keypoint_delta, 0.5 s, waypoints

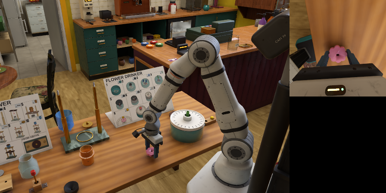R 24 786 876, -1 100 1, -57 -1 82, 57. Base. Camera 818, -1 48 88, 100 1 0

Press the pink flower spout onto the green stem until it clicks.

R591393629492499506512500495 B500500500
